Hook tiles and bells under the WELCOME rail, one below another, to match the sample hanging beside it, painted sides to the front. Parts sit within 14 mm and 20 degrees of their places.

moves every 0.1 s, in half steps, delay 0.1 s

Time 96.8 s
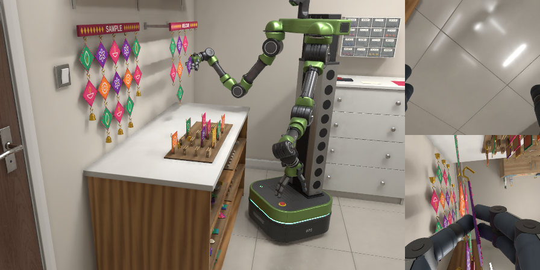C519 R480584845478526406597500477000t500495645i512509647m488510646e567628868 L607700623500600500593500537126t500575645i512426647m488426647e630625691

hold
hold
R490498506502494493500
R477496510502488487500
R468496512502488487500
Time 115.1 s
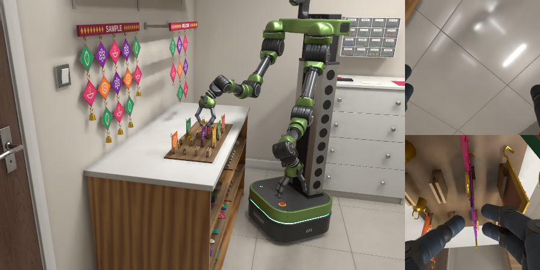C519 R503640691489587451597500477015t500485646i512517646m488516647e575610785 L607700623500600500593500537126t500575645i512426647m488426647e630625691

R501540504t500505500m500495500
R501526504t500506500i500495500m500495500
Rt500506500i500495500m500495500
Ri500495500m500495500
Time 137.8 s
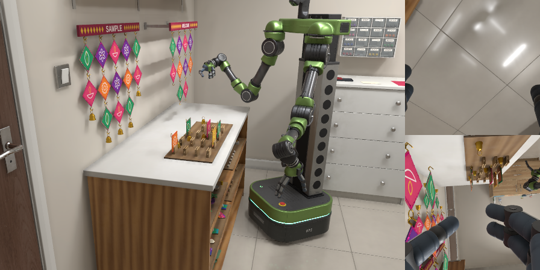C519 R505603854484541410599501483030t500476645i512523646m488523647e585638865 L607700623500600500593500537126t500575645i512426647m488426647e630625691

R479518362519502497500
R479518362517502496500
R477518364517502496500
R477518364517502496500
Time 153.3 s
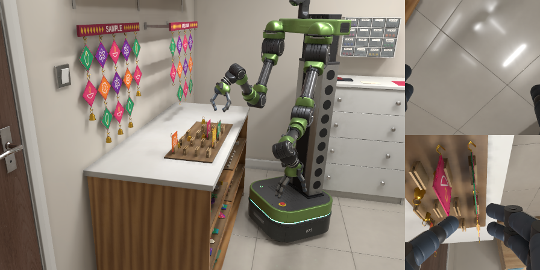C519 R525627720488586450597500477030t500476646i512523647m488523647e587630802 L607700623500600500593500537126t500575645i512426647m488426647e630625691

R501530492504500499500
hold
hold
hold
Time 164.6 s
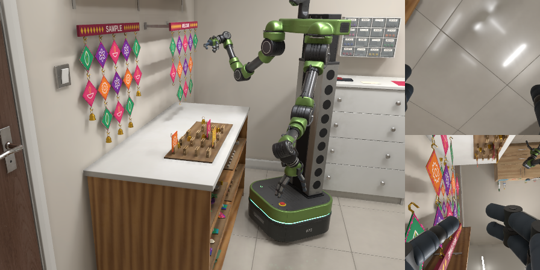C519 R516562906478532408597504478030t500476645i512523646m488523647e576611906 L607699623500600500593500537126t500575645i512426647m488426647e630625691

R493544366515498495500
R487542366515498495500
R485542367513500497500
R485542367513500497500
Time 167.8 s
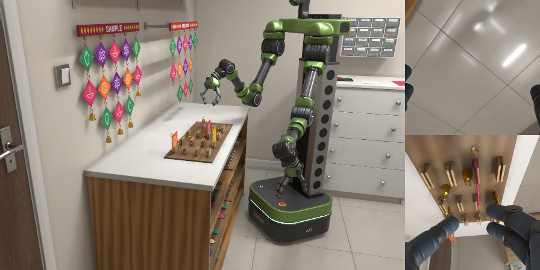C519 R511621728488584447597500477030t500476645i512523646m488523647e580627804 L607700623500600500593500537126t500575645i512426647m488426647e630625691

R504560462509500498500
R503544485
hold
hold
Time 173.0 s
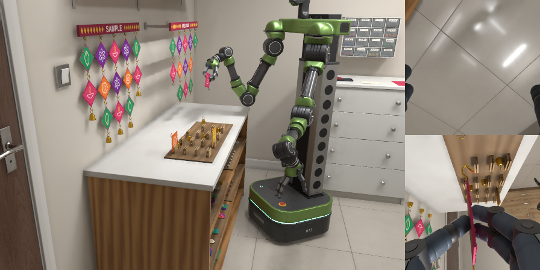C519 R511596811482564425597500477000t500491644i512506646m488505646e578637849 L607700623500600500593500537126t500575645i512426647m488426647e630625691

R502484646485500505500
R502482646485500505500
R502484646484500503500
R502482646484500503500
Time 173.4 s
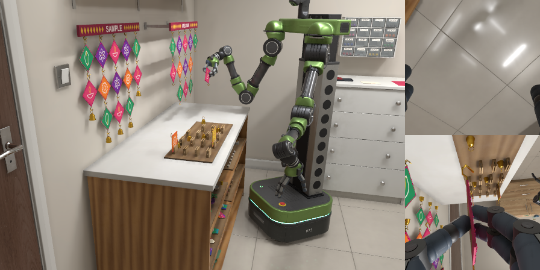C519 R511593835481557420597500477000t500491644i512506646m488505646e579636862 L607700623500600500593500537126t500575645i512426647m488426647e630625691

R502484646484500503500
R502482646484500503500
R502482646484500503500
R502482646484500506500
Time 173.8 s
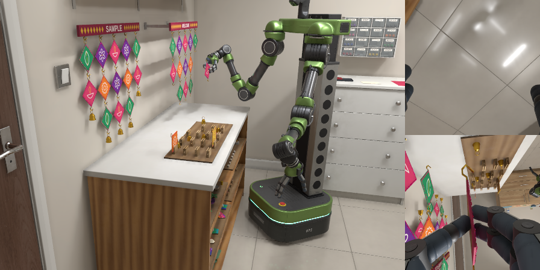C519 R511590859480548415597499477000t500491644i512506646m488505646e580633875 L607700623500600500593500537126t500575645i512426647m488426647e630625691

R502484646484500506500
R501484645485500505500t500510496m500490495
R497482643484500503500
R482482635484500503500
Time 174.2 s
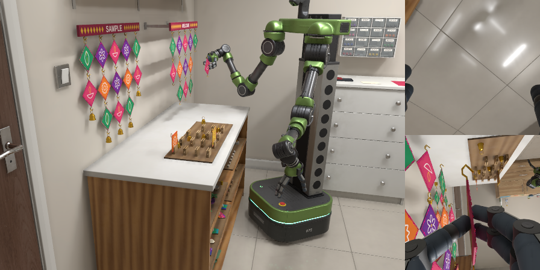C519 R511588884479540411597500477000t500491644i512506646m488505646e580627888 L607700623500600500593500537126t500575645i512426647m488426647e630625691

R463482622483500504500
R439486598483500504500
R425488573485500505500
R427492544490500504500
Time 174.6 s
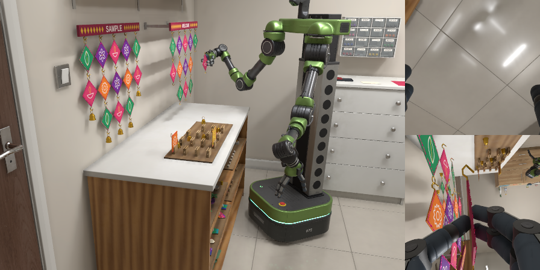C519 R504585903479530407597500478000t500491644i512506646m488505646e575618898 L607699623500600500593500537126t500575645i512426647m488426647e630625691

R439492524494502502500
R464496510496502501500
R484496503
R497498500
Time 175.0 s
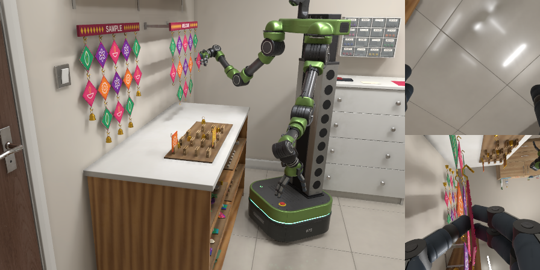C519 R495584908478526406597500478000t500491644i512506646m488505646e571614900 L607700623500600500593500537126t500575645i512426647m488426647e630625691

hold
hold
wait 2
R503498497
R505498496
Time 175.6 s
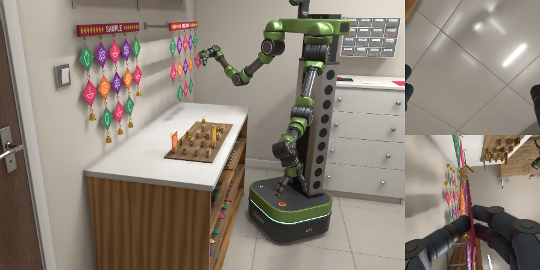C519 R494584908478526406597500477000t500491644i512506646m488505646e571614900 L607700623500600500593500537126t500575645i512426647m488426647e630625691

hold
hold
hold
R494498502500488503500
R484496506500480506500
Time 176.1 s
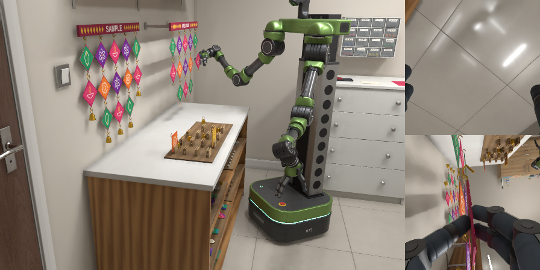C519 R495584907478526406597500477000t500491644i512506646m488505646e571614900 L607700623500600500593500537126t500575645i512426647m488426647e630625691

R475496508500480506500
R472500508
R478506506
R487510503
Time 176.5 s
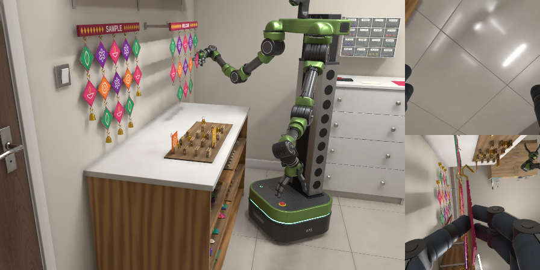C519 R491584909487525404599502487000t500491644i512506646m488505646e567608902 L607700623500600500593500537126t500575645i512426647m488426647e630625691

R493512501
R494512502
R496508501
hold
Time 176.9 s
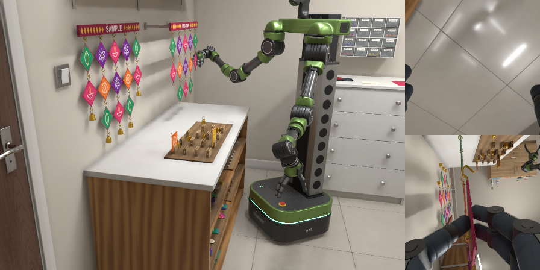C519 R489586909487525404599502487000t500491644i512506646m488505646e566608902 L607699623500600500593500537126t500575645i512426647m488426647e630625691

hold
hold
R503500500t500507497i500494497m500492496
Rt500502499i500498499m500497499
Rt500499500i500501500m500501500
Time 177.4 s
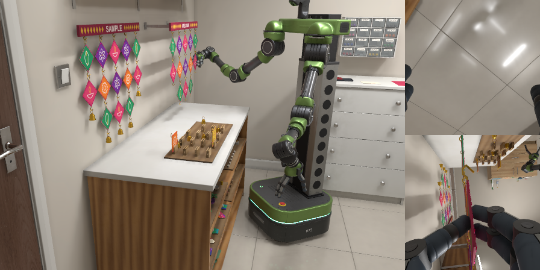C519 R488587909487525404599502487000t500491645i512506646m488505646e566608902 L607699623500600500593500537126t500575645i512426647m488426647e630625691

R504500502t500498500i500502500m500502500
R506504513t500497500i500503500m500504500
R511510528t500496500i500504500m500504500
R515516551t500488500i500513500m500515500
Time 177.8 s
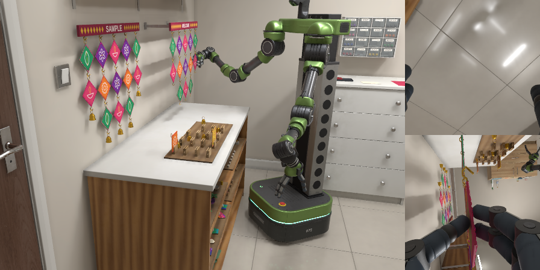C519 R489587910487525404599502487003t500488645i512509646m488508646e566607903 L607700623500600500593500537126t500575645i512426647m488426647e630625691

R525520566500502500500i500514500m500515500
R551522556
R580522534501500502500
R604522497504498502500
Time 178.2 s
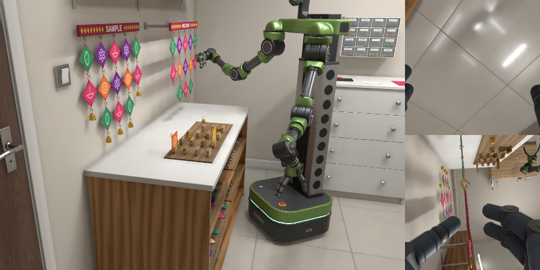C519 R494591920486525404599502486028t500477645i512522646m488522646e570606906 L607699623500600500593500537126t500575645i512426647m488426647e630625691

R613524466506498500500t500499501
R605534435511498498500
R588546416514496498500
R555556399517496498500
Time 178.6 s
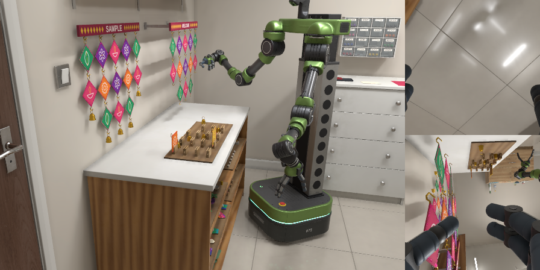C519 R511596914486529405599503487031t500476646i512523646m488523646e580620899 L607699623500600500593500537126t500575645i512426647m488426647e630625691

R525562388519496497500
R498564382519498497500
R487564381519498497500
R483564383517498498500
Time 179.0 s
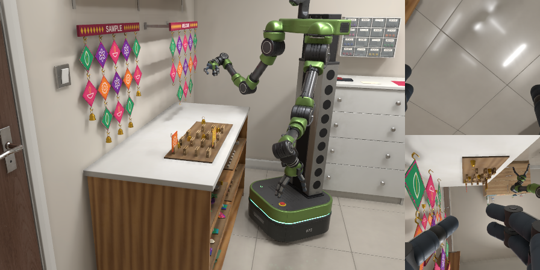C519 R515607896488539409599503488031t500476646i512523646m488523646e585631885 L607700623500600500593500537126t500575645i512426647m488426647e630625691

R484564381517498498500
R487566381517498498500
R490566382517498498500
R493566382517498498500
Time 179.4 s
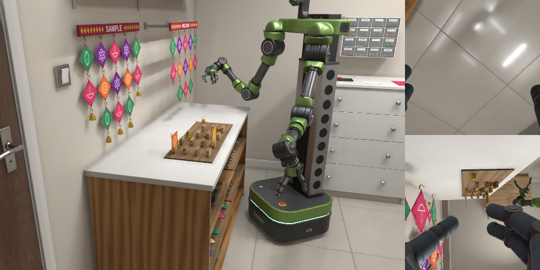C519 R512618876490548413599503490031t500476646i512523646m488523646e589638871 L607700623500600500593500537126t500575645i512426647m488426647e630625691

R494564383517500498500
R495558390517500498500
R497552402514500498500
R497540423511500498500
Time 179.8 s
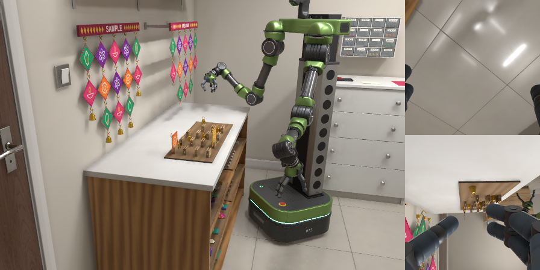C519 R511629857491557418600502491031t500476646i512523646m488523646e595642859 L607700623500600500593500537126t500575645i512426647m488426647e630625691

R498530446508500501500
R499518469506500500500
hold
hold
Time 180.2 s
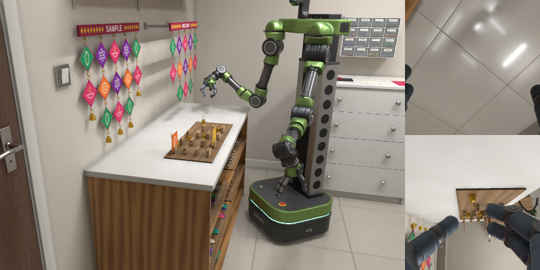C519 R510634848492561421600502491031t500476646i512523646m488523646e598643855 L607700623500600500593500537126t500575645i512426647m488426647e630625691

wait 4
R500498503
hold
hold
hold
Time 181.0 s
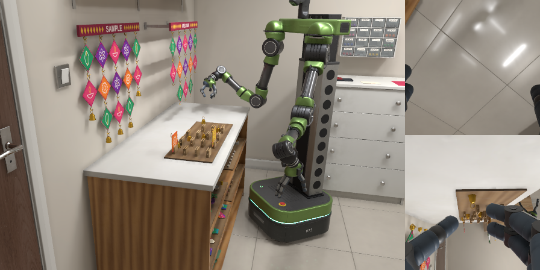C519 R510634848492561421600502491031t500476646i512523646m488523646e598643855 L607700623500600500593500537126t500575645i512426647m488426647e630625691

hold
R503496503 L501494502
R503488503e498486501 L501486502e499486498
R501476502e498474501 L501474502e499474498
R501464502e498460501 L501462502e497458497
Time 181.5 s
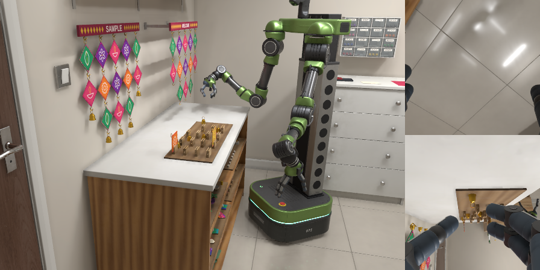C519 R510632848492561421600502491031t500476646i512523646m488523646e598641855 L607698623500600500593500537126t500575645i512426647m488426647e630624691

R501454502e498452501 L501452502e499450498
R501444502e496446501 L501442502e499446498
R501434502e493444504 L501434502e500446500
R501434502e493444504 L501434502e500446500
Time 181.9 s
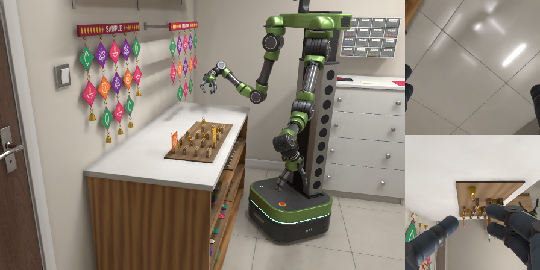C519 R510624848492561421600502491031t500476646i512523646m488523646e598633855 L607689623500600500593500537126t500575645i512426647m488426647e630615691

R501438502e494446502 L501438502e500446500
R501444502e498446501 L501442502e499446498
R503444500e498446501 L501444502e499444498
R503444500e498446501 L501444502e499444498
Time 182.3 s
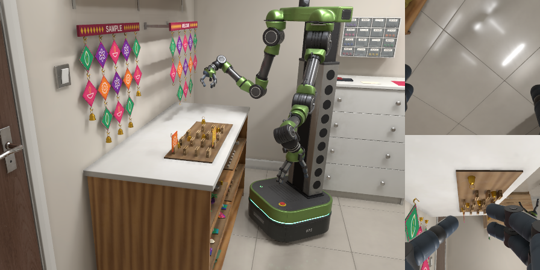C519 R510613848491561421600502491031t500476646i512523646m488523646e597624856 L607679623500600500593500537126t500575645i512426647m488426647e630607692

R503446500e500446500 L501446502e499444498
R501448502e500446500 L501448502e497444497
R501448502e498446501 L501446502e499444498
R501448502e498446501 L502446499e497444497
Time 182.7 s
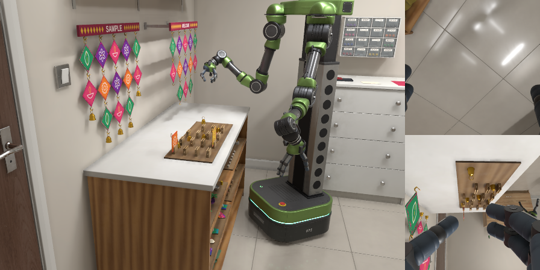C519 R510605848492561421600502491031t500476646i512523646m488523646e597615856 L607670623500600500593500537126t500575645i512426647m488426647e630598692

R501448502e498446501 L502446499e499444498
R501446502e498446501 L501444502e499444498
R501444502e498444501 L501442502e499444498
R503444503e498444501 L501444502e499444498
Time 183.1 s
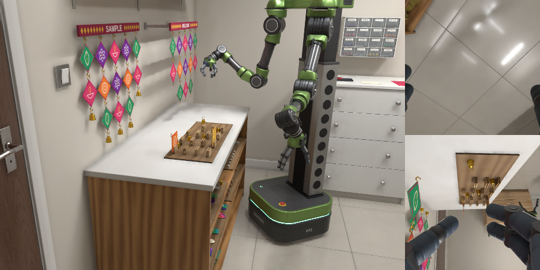C519 R510596848492561421600502491031t500476646i512523646m488523646e597606856 L607661623500600500593500537126t500575645i512426647m488426647e630589692

R503444503e498446501 L501444502e499444498
R501444502e498446501 L501444502e499446498
R501446502e497446500 L501444502e499446498
R501446502e498446501 L501446502e499446498
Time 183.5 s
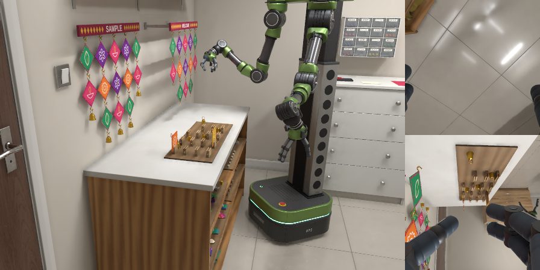C519 R510586848492561421600502491031t500476646i512523646m488523646e597597856 L607652623500600500593500537126t500575645i512426647m488426647e630580692

R503448500e500446500 L501448502e499444498
R503448500e500446500 L501448502e499444498
R503448500e500446500 L501446502e499444498
R501446502e498446501 L501444502e499444498
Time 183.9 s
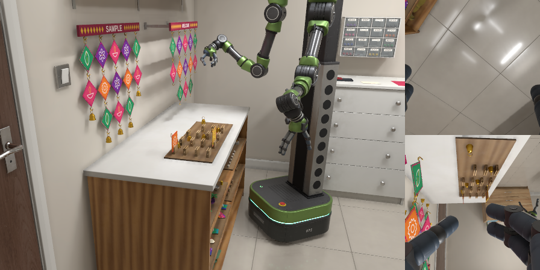C519 R510578848492561421600502491031t500476646i512523646m488523646e598588856 L607644623500600500593500537126t500575645i512426647m488426647e630571692

R501446502e498446501 L501444502e499444498
R503450503e500446500 L501448502e499444498
R503458503e503448497 L501456502e497442497
R503468503e503458497 L501468502e496454495
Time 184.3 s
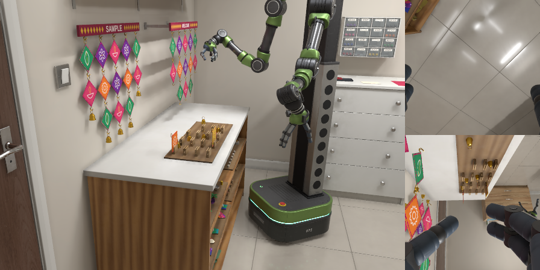C519 R510570848492561421600502491031t500476646i512523646m488523646e598579855 L607635623500600500593500537126t500575645i512426647m488426647e630562691

R501480502e502474499 L501480502e497470497
hold
hold
hold
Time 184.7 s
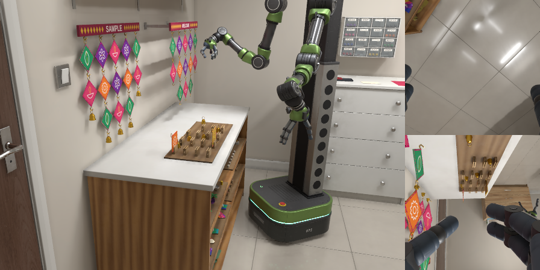C519 R510567848492561421600502491031t500476646i512523646m488523646e598576855 L607633623500600500593500537126t500575645i512426647m488426647e630558691

R501508489503500500500t500495500i500505500m500505500
R499520474504500499500t500492500i500508500m500508500
R495540449509498498500
R494558429511498498500
R491576410516498500500
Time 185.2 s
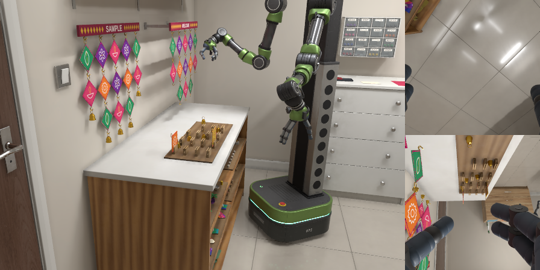C519 R509572843492564423600502492045t500468646i512530646m488530647e601577852 L607633623500600500593500537126t500575645i512426647m488426647e630558691

R490588400518498500500
R490596397520500499500
R490600400520500499500
R490604403517500498500
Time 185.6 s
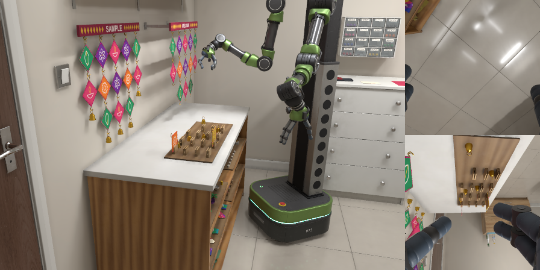C519 R507587826494571430600501493046t500468646i512531646m488531647e608578847 L607633623500600500593500537126t500575645i512426647m488426647e630558691

R490608406516500500500
R491610410514498498500
R491614413514498498500
R492616414514500498500
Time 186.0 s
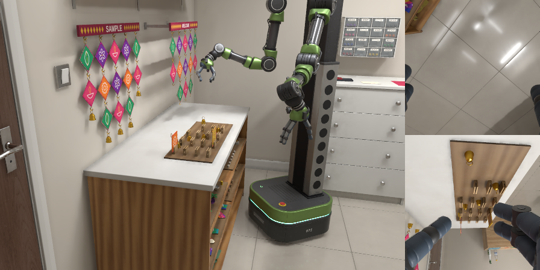C519 R505605810496578437600501494047t500468646i512531646m488531647e610578845 L607633623500600500593500537126t500575645i512426647m488426647e630558691

R492618417516500500500
R493618419516500500500
R493616422514500501500
R492612430513500499500
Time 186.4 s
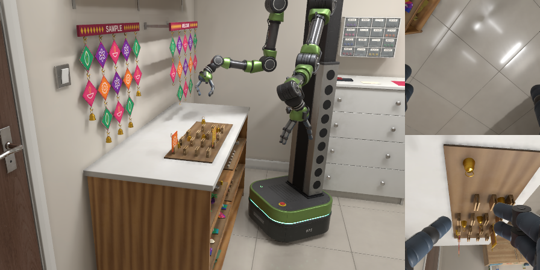C519 R503625796497583445600500494047t500468646i512531646m488531647e607578843 L607633623500600500593500537126t500575645i512426647m488426647e630558691

R494604441513500499500 L503498503
R496586461510500499500
R499566480508500501500
R500538494
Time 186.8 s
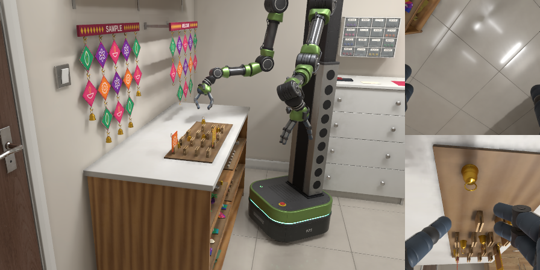C519 R502642787498587450600500494047t500468646i512531646m488531647e601577841 L607633623500600500593500537126t500575645i512426647m488426647e630558691

hold
hold
hold
R501514502t500505500i500496500m500496500
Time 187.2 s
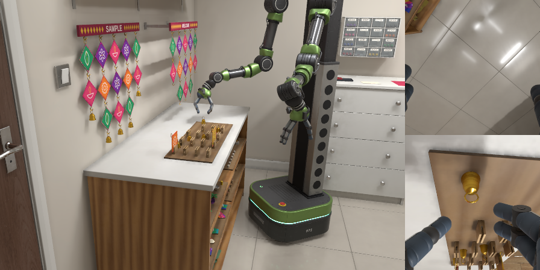C519 R502646786497588452600500494047t500468646i512531646m488531647e601577840 L607633623500600500593500537126t500575645i512426647m488426647e630558691

R500530503i500495500m500495500
R500550503t500506500m500495500
R497560503t500506500i500495500m500495500
R498560501t500506500i500496500m500495500
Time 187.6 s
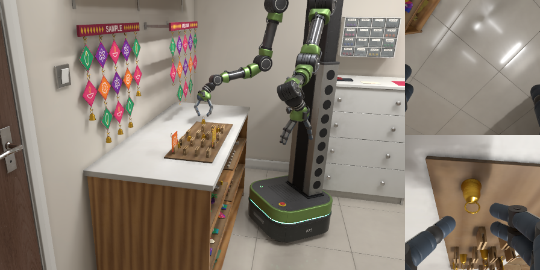C519 R502653786497588452600500495035t500474646i512526646m488526647e599577839 L607633623500600500593500537126t500575645i512426647m488426647e630558691

R500552503t500506500i500496500m500495500
R500532503t500506500i500496500m500495500
R501516502t500506500i500496500m500495500
Rt500506500i500496500m500495500
